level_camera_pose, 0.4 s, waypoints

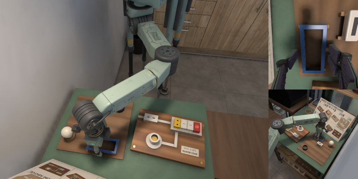R -139 655 215, 0 100 0, 15 0 99, 72. Base. Camera 1476, -1 80 60, 100 1 0
R465664304500600500515500599072 B500500500

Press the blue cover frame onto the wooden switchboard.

R465665304500600500515500599032
